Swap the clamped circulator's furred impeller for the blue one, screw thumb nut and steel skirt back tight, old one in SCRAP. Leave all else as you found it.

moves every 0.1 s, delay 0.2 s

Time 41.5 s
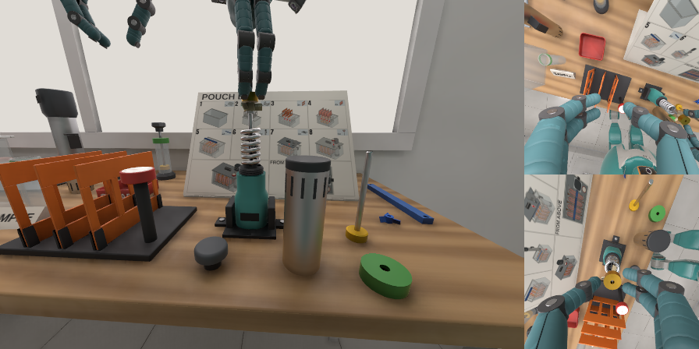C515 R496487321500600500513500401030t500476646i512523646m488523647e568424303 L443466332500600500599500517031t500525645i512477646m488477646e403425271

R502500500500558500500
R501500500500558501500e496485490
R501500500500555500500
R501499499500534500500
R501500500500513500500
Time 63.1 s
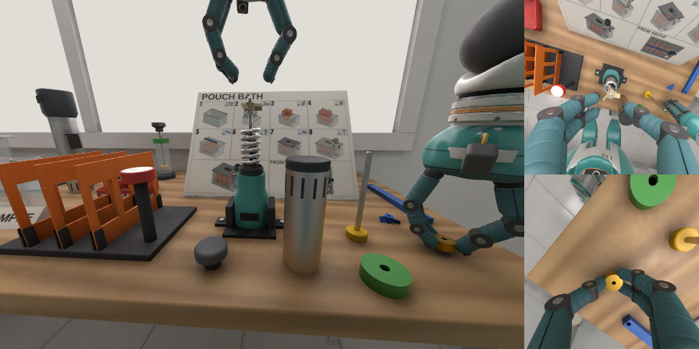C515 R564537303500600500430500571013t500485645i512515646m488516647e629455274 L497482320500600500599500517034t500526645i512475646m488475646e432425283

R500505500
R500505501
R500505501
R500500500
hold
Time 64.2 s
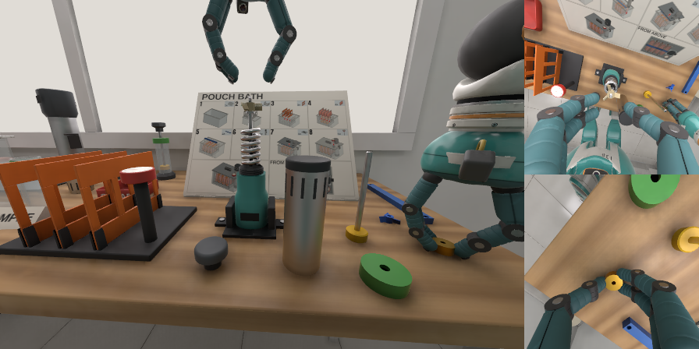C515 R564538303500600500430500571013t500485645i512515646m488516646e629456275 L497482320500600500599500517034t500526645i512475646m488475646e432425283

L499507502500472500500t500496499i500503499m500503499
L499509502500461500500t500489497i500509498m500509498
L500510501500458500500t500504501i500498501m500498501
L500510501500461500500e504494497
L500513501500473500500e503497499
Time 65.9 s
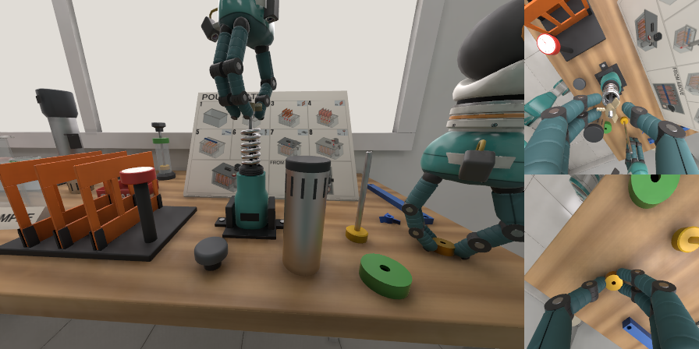C515 R563538303500600500430500571013t500485645i512515646m488516646e629456275 L496494322500600500556500583025t500522645i512479647m488479647e433425283

Lt500496500i500505500m500505500
Lt500496500i500505500m500505500
Lt500496500i500505500m500505500
Lt500496500i500505500m500505500
Lt500496500i500506500m500506500
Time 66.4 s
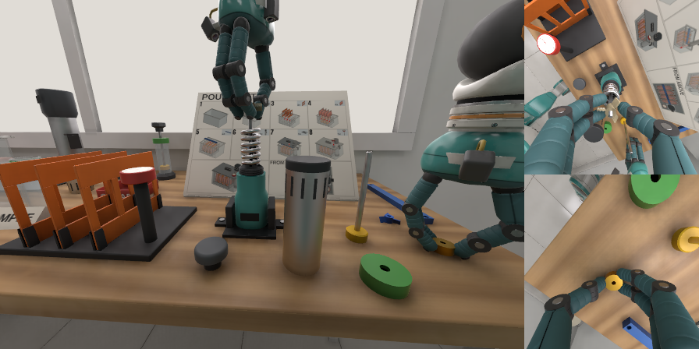C515 R563538303500600500430500571013t500485645i512515646m488516646e629456275 L496494322500600500556500583013t500516645i512486647m488486647e433425283

Lt500496501i500506500m500506500
Lt500501500i500506500m500506500
Lt500495498i500504498m500504498
Lt500487493i500510494m500510494
Lt500479489i500515491m500515491
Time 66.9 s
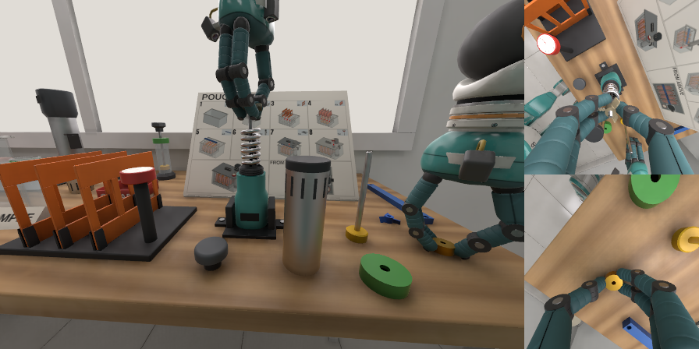C515 R563538303500600500430500571013t500485645i512515646m488516646e629456275 L496494322500600500556500583004t500513646i512493648m488493648e433425283

L500500500t500478488i500515491m500516491
L500498499i500514493
L500495499
L499492499m500514493
L499489499
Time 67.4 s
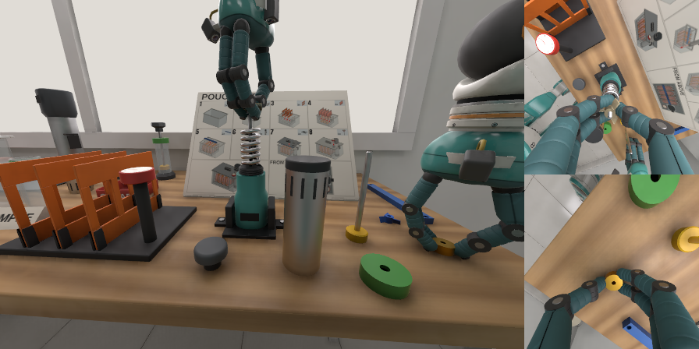C515 R563538303500600500430500571013t500485645i512515646m488516646e629456275 L496495322500600500556500583000t500510644i512496645m488495645e433425283

L499487499
L500486498
L500484498i500514493m500510495
L500482498
L499482498
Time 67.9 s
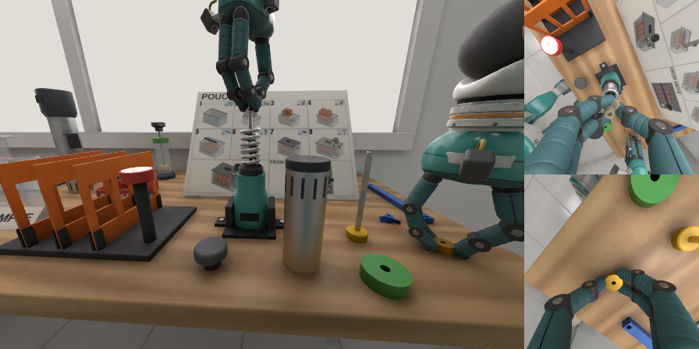C515 R564538303500600500430500571013t500485645i512515646m488516646e629456275 L496491322500600500556500583000t500509644i512497645m488499644e433424283

L499485498
L500492500t500487494m500508496
L500496501t500487493
hold
Lt500486492i500512494m500509495
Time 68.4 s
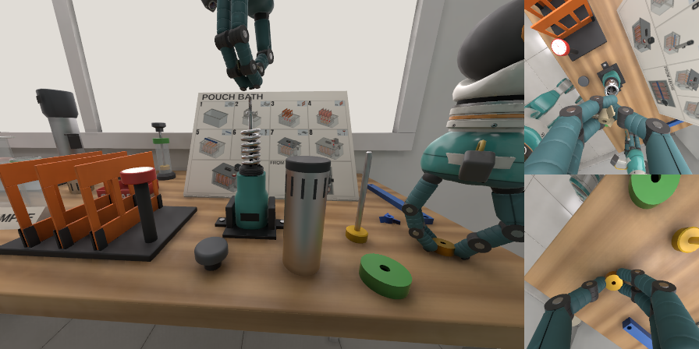C515 R563538303500600500430500571013t500485645i512515646m488516646e629456275 L496484321500600501556500583000t500503641i512500644m488502643e433422281

hold
hold
L498492501499501500500t500490495i500509496m500507497
L493486503499503500500t500493497i500507497m500505498
L476493511500505500500t500494498i500506498m500503499
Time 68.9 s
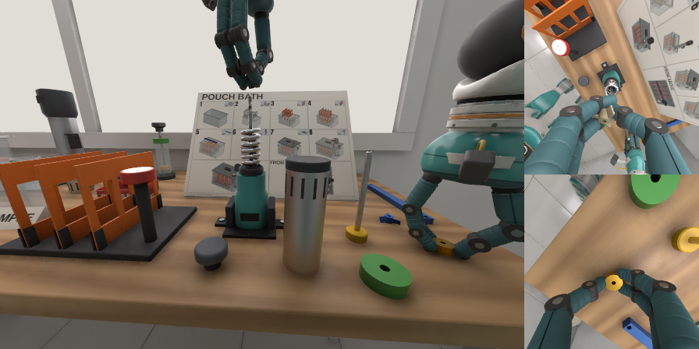C515 R563538303500600500430500571013t500485645i512515646m488516646e629456275 L496484321500600500556500583000t500502641i512499644m488502643e433422281

L458505519500506500500t500495498i500506498
L446514524500507500500t500495498i500505498m500503499e466512498
L443518526500507500500m500503499e467514498
L442520526500507500500t500496498i500505498e469516498
L442521526500507500500m500502499
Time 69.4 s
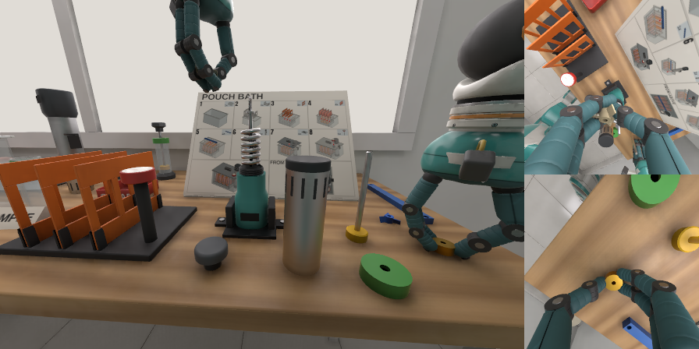C515 R564538303500600500430500571013t500485645i512515646m488516646e629456275 L477485330500600500565500576000t500503643i512498645m488501644e423424281

L442521526500507500500
L442520526501507500500
L442520526501507501500
L442520526500507501500t500497499
L443522525500508500500
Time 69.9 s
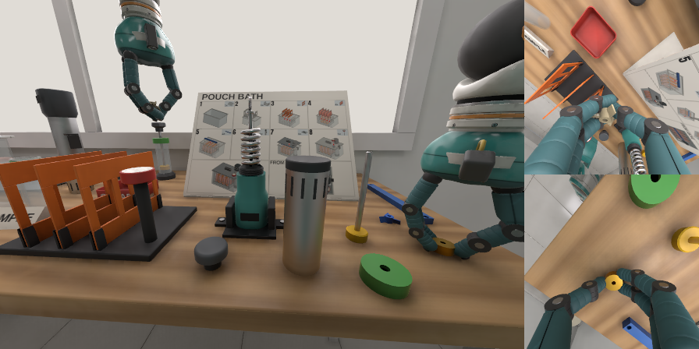C515 R563538303500600500430500571013t500485645i512515646m488516646e629456275 L446496344500600500574500567000t500503643i512498645m488501644e408434280

L447527524501508500500
L458537519501505501500i500504498
L472544513501503501500e500522508
L486537507
L496524503
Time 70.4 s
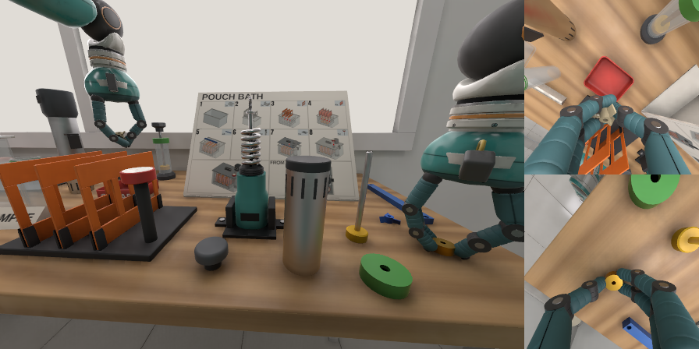C515 R564538303500600500430500571013t500485645i512515646m488516646e629456275 L419512355500600499581501558000t500504643i512498645m488501644e404447282

L500512501
L501504500
hold
hold
hold
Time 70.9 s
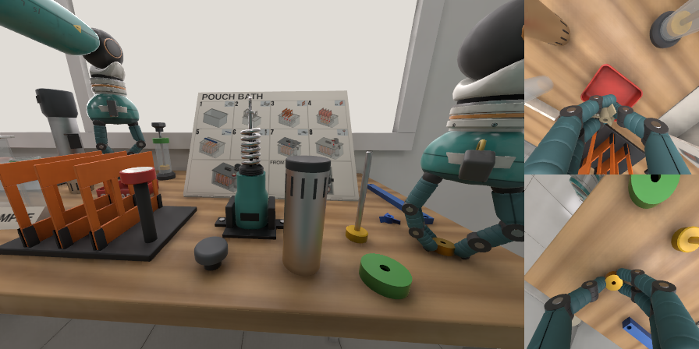C515 R563538303500600500430500571013t500485645i512515646m488516646e629456275 L417521357500600500582500558000t500504643i512498645m488501644e404452284

L499507499497502503500
L499516499495503507500
L499526499494503509500
L499529499494503509500
L499527499495502507500
L500520500497501504500
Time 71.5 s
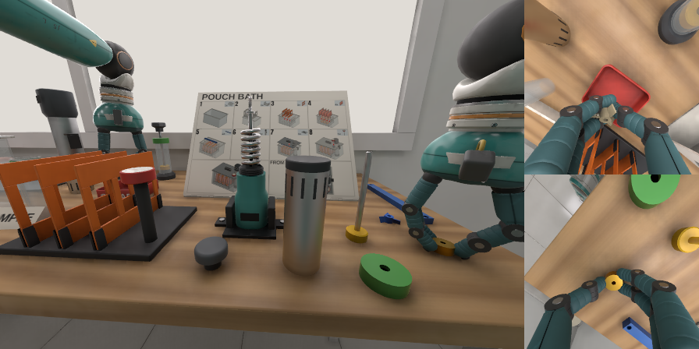C515 R563538303500600500430500571013t500485645i512515646m488516646e629456275 L416527356491599494583510555000t500504643i512498645m488501644e408456287

L500511500
hold
hold
hold
hold
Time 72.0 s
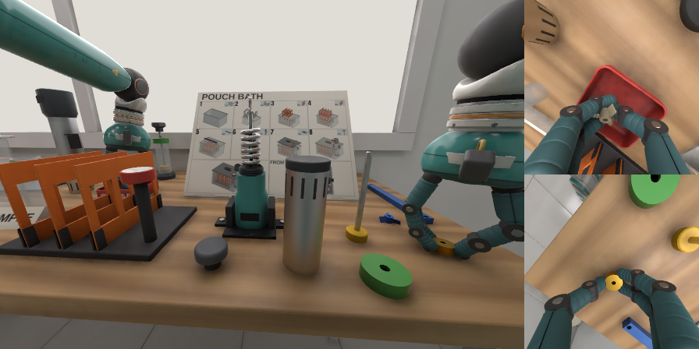C515 R563538303500600500430500571013t500485645i512515646m488516646e629456275 L416536356484598489583519552000t500504643i512498645m488501644e413462290

Lt500499499i500502499m500499500
Lt500508501i500492501m500490502
Lt500518502i500481501m500479502
Lt500521502i500478501m500478502
Lt500516502i500483501m500482501
hold
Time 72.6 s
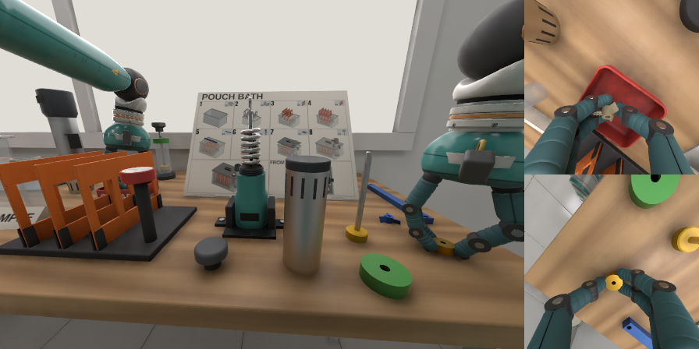C515 R563538303500600500430500571013t500485645i512515646m488516646e629456275 L416536356484598490583519552007t500514645i512488646m488489646e413462290

Lm500495500
hold
hold
hold
R500500500500501500500t500509497i500493498m500493498 L499494500503500496500
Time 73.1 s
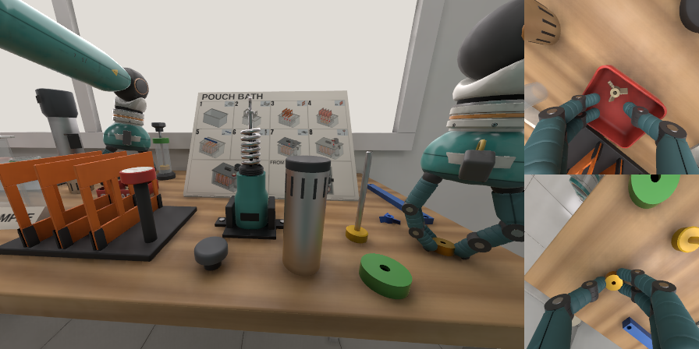C515 R563538303500600500430500571013t500485645i512515646m488516646e629456275 L416536356484598490583519552032t500525646i512476647m488476646e413462290

Rt500499500i500499500m500499500 L499485499506500491500
Rt500498500i500501500m500502500 L498469498507500489500
R500499500t500498500i500503500m500503500 L499456498507500490500
R501492500t500498500i500504500m500504500 L499445498
R500484502500502499500t500495500i500507500m500506500 L499441496501500498500
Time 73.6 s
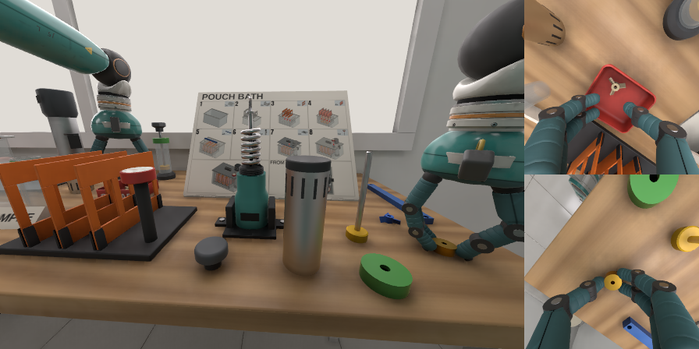C515 R564538303500600500430500572017t500482645i512516647m488517647e629456275 L415526356496600498585504553032t500525646i512476647m488476646e405457286

R498476510500514499500t500494500 L498439495
R495472520500527500500i500504500 L497439495
R492474532500539500500 L497440495e510473496
R491481539499546500500 L498441496
R492492536500547500500 L499444496
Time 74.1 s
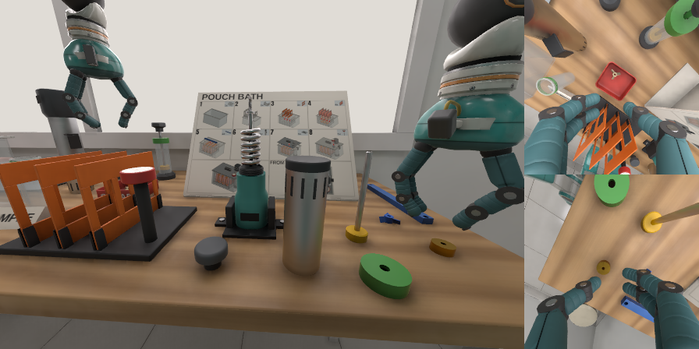C515 R562527309500600500453500588030t500476645i512523647m488523647e628454275 L414494354500600500585500553032t500525646i512476647m488476646e402443280

R494502527500543500500 L499450496
R496509515500531500500e493504510 L499463497500501500500
R499511505501519500500 L499477498
R500507501501509500500 L499490499
L500497500
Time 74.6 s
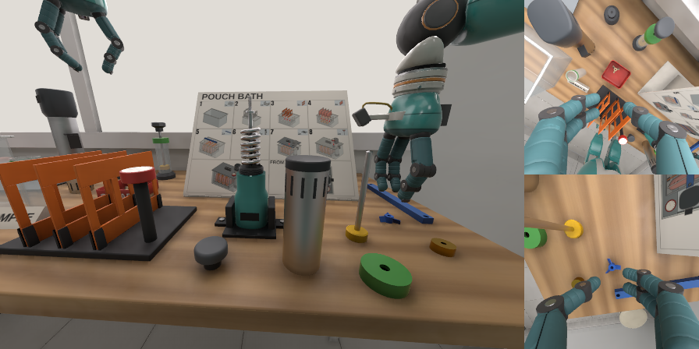C515 R559526323500600499523501597031t500476645i512523647m488523647e622457285 L414469352500600500585500553032t500525646i512476647m488476646e410432280

hold
R500500500500500500500
hold
hold
R500507499t500502500i500498500m500498500
R500514499500499500500t500507498i500494498m500494498
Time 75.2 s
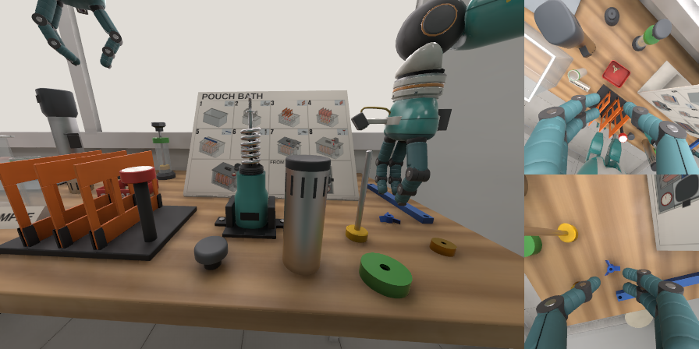C515 R559527323500600499528501596031t500476645i512523647m488523647e622457285 L414467352500600500585500553032t500525646i512476647m488476646e412431280

R499518499t500503499i500497499m500497499
R499519500500499500500t500499500i500501500m500501500
R500517499t500497501i500502501m500502501
R500513500i500502501
R500507500t500499501
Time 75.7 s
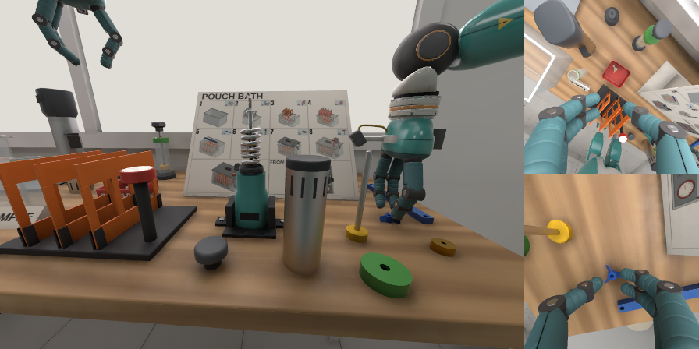C515 R559535323500600499526501596025t500479644i512521646m488521646e621460286 L414467352500600500585500553032t500525646i512476647m488476646e412431280

hold
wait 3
Rt500505500i500495500m500495500
hold
Rt500505500i500495500m500495500
Rt500505500i500495500m500495500
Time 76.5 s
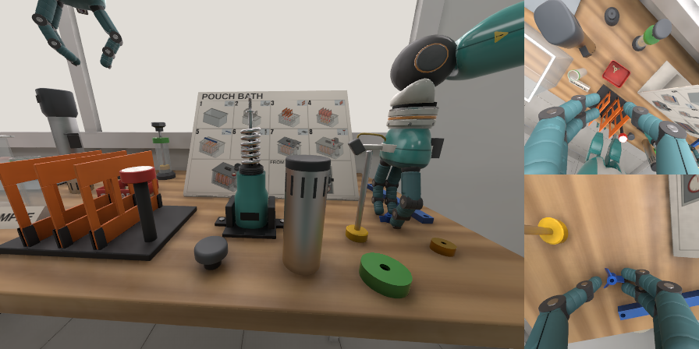C515 R559538323500600499526501596024t500479646i512520647m488520647e621462287 L414467352500600500585500553032t500525646i512476647m488476646e412431280

Rt500505500i500495500m500495500
Rt500505500i500495500m500495500
Rt500505500i500495500m500495500
Rt500505500i500495500m500495500
Rt500505500i500495500m500495500
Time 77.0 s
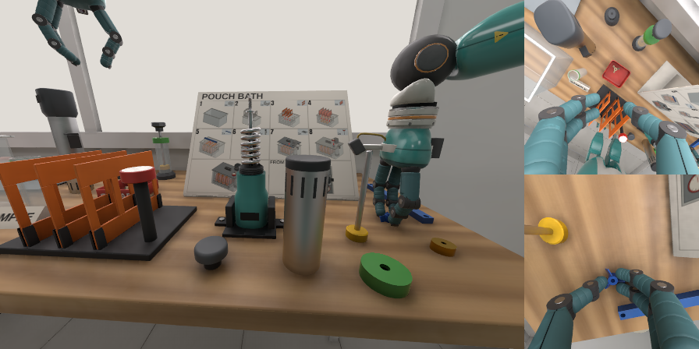C515 R559538323500600499526501596010t500486646i512513647m488513647e621462287 L414467352500600500585500553032t500525646i512476647m488476646e412431280

Rt500500499i500500499m500495500
Rt500499499i500500499m500495500
Rt500504498i500495498m500499499
Rt500509497i500493498m500498498
Rt500508498m500500499
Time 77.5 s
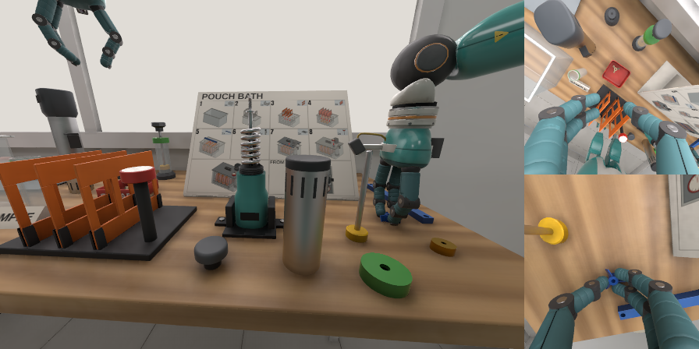C515 R559538323500600499526501596005t500487646i512512647m488507647e621462287 L414467352500600500585500553032t500525646i512476647m488476646e412431280

R500496500t500507498m500497498
R500488500501500500500t500506498i500494498
R500473500
R500456500
R494445499
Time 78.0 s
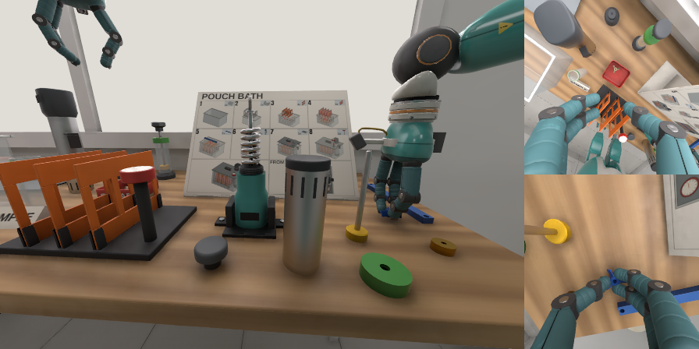C515 R559534323500600500526500596002t500490645i512511647m488508646e622461286 L414467352500600500585500553032t500525646i512476647m488476646e412431280

R484441499i500493498m500496499e492481505
R470446499t500507497
R455455498t500508496i500492497m500495498
R446465497
R442469497t500506498i500494498m500497499
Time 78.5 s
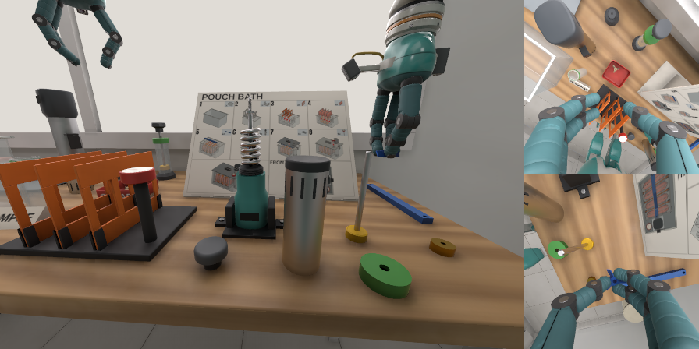C515 R550506322500600501526499596001t500491645i512511647m488507646e618452288 L414467352500600500585500553032t500525646i512476647m488476646e412431280

R441471496e450487531
R441471496
R443472496
R445473497
R455478497
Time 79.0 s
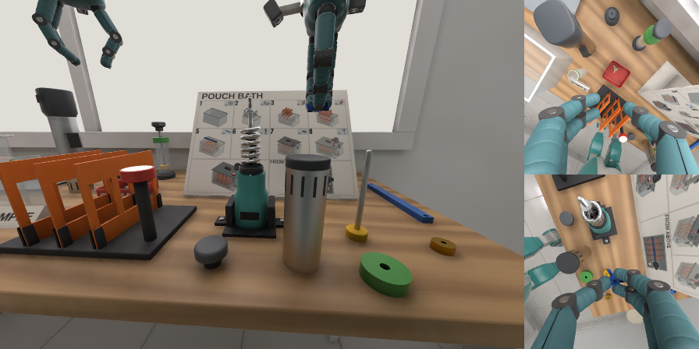C515 R519489320500600500526500596001t500491645i512511647m488508646e593446306 L414467352500600500585500553032t500525646i512476647m488476646e412431280

R470485498
R484492499
hold
hold
hold
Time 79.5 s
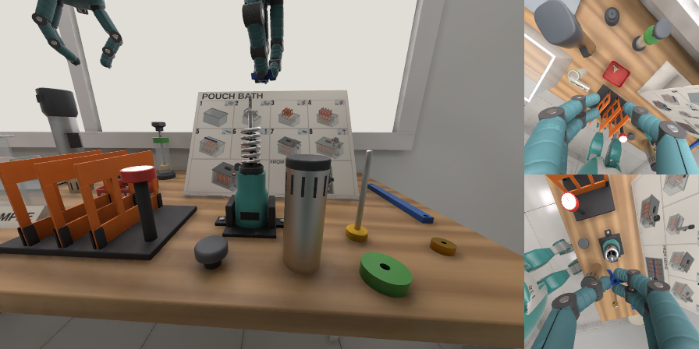C515 R501480319500600500526500597001t500491645i512511647m488508646e572441311 L414467352500600500585500553032t500525646i512476647m488476646e412431280

hold
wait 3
R494504500
R488507501
R488510501e490501502
R492510501
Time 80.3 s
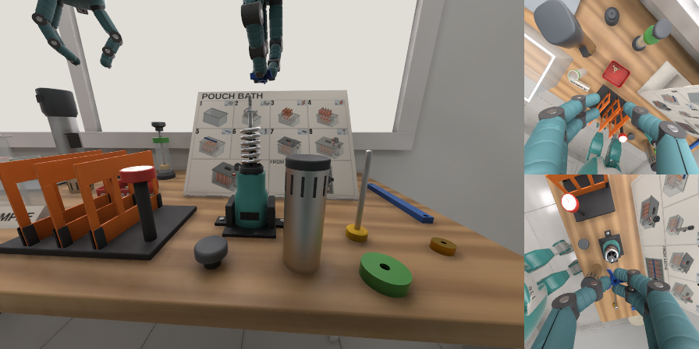C515 R500481319500600500526500596001t500491645i512511647m488508646e572442311 L414467352500600500585500553032t500525646i512476647m488476646e412431280

R496507500
hold
hold
hold
R500500501
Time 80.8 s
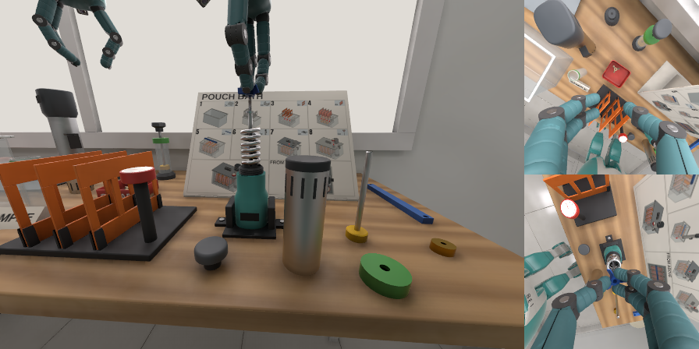C515 R496485320500600500526500596001t500491645i512511647m488508646e569443312 L414467352500600500585500553032t500525646i512476647m488476646e412431280

R500501501
R500503501
R500503500
R501503500
R501504500
R500505500
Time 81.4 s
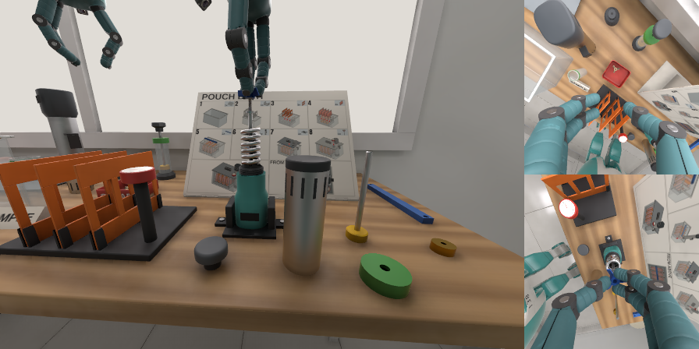C515 R496486320500600500526500597001t500491645i512511647m488508646e569443312 L414467352500600500585500553032t500525646i512476647m488476646e412431280

R500506500
R500506500
R500505500
R500505500
R500505500
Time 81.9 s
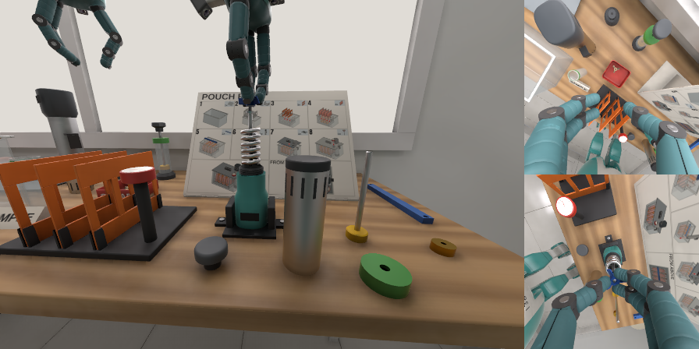C515 R497489320500600500526500596002t500491645i512511647m488508646e569445312 L414467352500600500585500553032t500525646i512476647m488476646e412431280

R500505500
R500505500
R500504500
R500499500t500507497i500493497m500496498
hold
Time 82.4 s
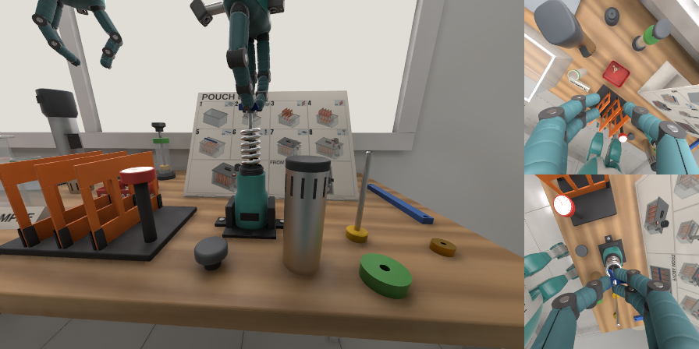C515 R496491320500600500526500597001t500491645i512511647m488508646e569446313 L414467352500600500585500553032t500525646i512476647m488476646e412431280

R500500500
hold
hold
hold
Rt500504498i500496498m500498499
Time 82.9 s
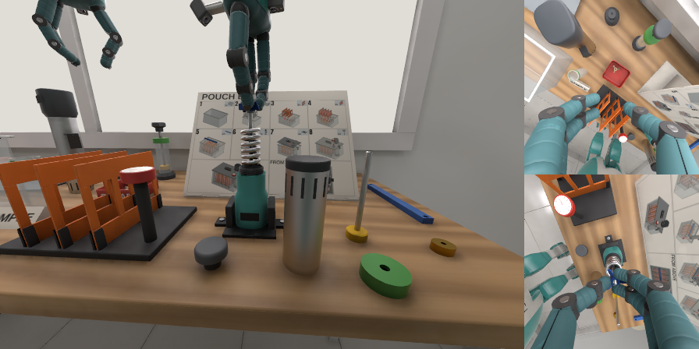C515 R496491320500600500526500597001t500491645i512510647m488507646e569446313 L414467352500600500585500553032t500525646i512476647m488476646e412431280

Rt500501500i500499500m500499500
Rt500499500i500501500m500501500
Rt500497500i500502500m500503500
Rt500496500i500504500m500504500
Rt500493500i500506500m500507500
Rt500486500i500515499m500518500
Ri500516499m500519500
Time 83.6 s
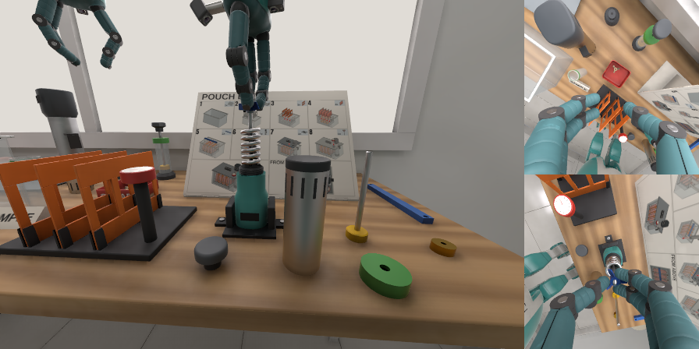C515 R496491320500600500526500597006t500488646i512513647m488509646e569446313 L414467352500600500585500553032t500525646i512476647m488476646e412431280

Ri500509499m500512500
Ri500502500m500504501
R500497500m500499501
R500490501
R500478501500501500500i500499500
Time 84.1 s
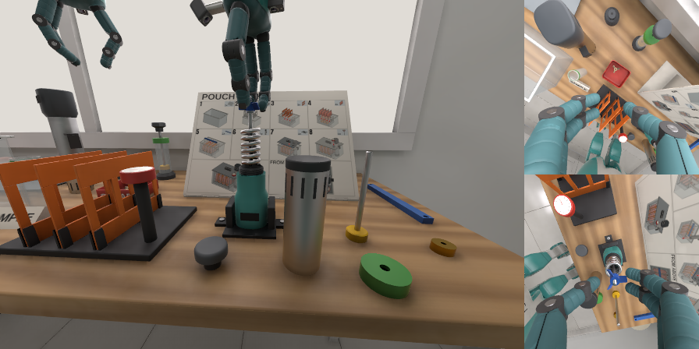C515 R497491320500600500526500596035t500475646i512527646m488527646e569446313 L414467352500600500585500553032t500525646i512476647m488476646e412431280

R500462500500505500500e496477493
R509458497500509500500e504468488
R529475492501513500500e528477486
R547499489500514500500e547495487
R556515488500514500500
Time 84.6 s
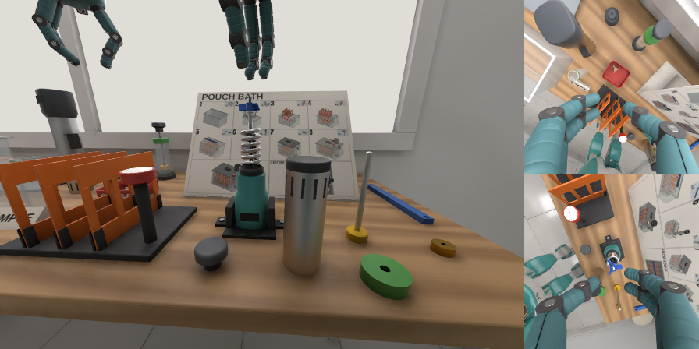C515 R498477320500600500533500594034t500474646i512526647m488525647e569437309 L414467352500600500585500553032t500525646i512476647m488476646e412431280

R557523487499513500500
R556526486499512500500
R556527486500512500500
R556527486500512499500e553509464
R555528487499512499500
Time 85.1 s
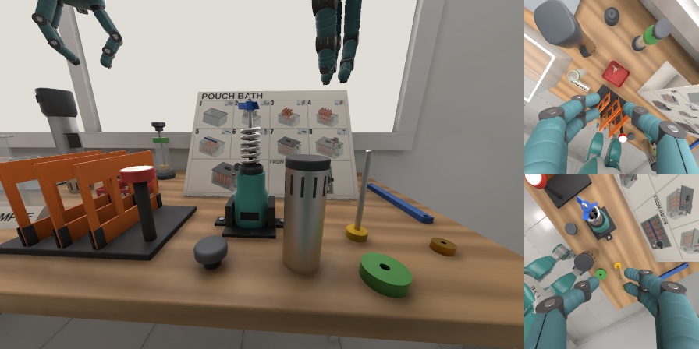C515 R526483313499600500555500583034t500474646i512526647m488525647e598439300 L414467352500600500585500553032t500525646i512476647m488476646e412431280

R552533488499513500500
R547540489500514500500
R538548490500514499500
R528553493500513499500
R518554496500513500500
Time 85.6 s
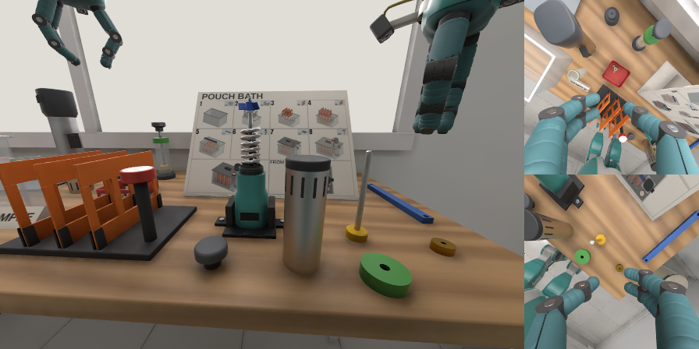C515 R554501306500600500574500568034t500474646i512526647m488525647e623445278 L414467352500600500585500553032t500525646i512476647m488476646e412431280

R510548498500511500500
R504534499500507500500
R500520500500504500500
R499508500
R500502500
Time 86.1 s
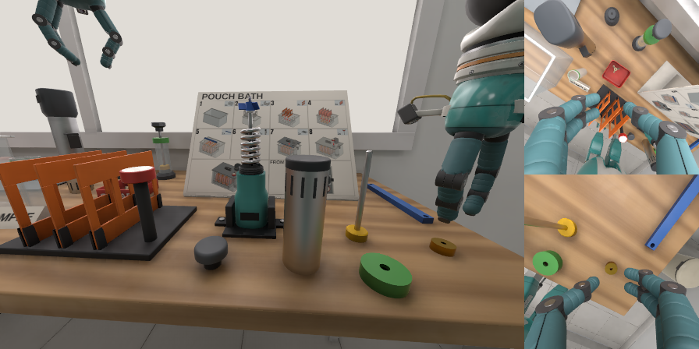C515 R563526303500600500586500551034t500474646i512526647m488525647e629451273 L414467352500600500585500553032t500525646i512476647m488476646e412431280

hold
hold
hold
R500506499t500501500i500498500m500499500
R500512498
R500516497
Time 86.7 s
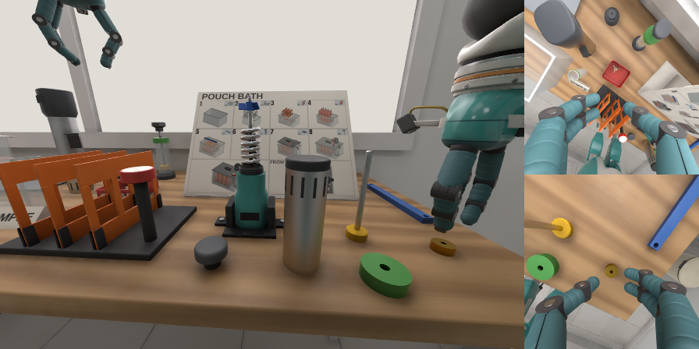C515 R563528304500600500587500550034t500474646i512526647m488525647e628451273 L414467352500600500585500553032t500525646i512476647m488476646e412431280

R500517498
R500516499
R500512500
R500507500
hold
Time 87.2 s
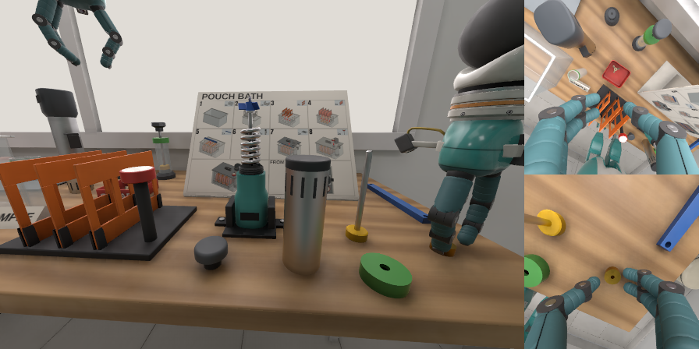C515 R563536303500600500587500550032t500475646i512524646m488525647e628454275 L414467352500600500585500553032t500525646i512476647m488476646e412431280

hold
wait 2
Rt500505500i500495500m500494500
hold
Rt500505500m500494500
Rt500505500i500495500m500494500
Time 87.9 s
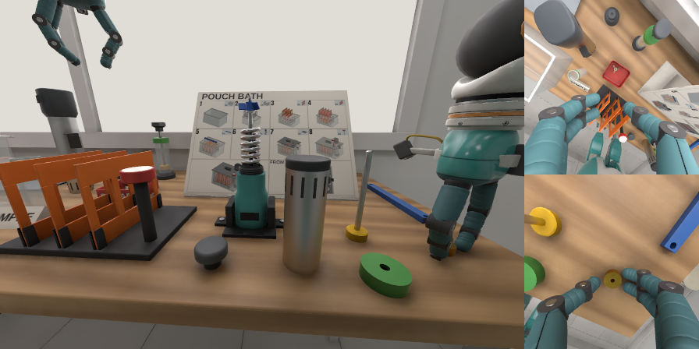C515 R563538303500600500587500550028t500477646i512522647m488522647e628455276 L414467352500600500585500553032t500525646i512476647m488476646e412431280

Rt500505500i500495500m500494500
Rt500505500i500495500m500494500
Rt500500499i500501500m500494500
Rt500502499i500499499m500498499
R500500500t500509497i500493498m500494498
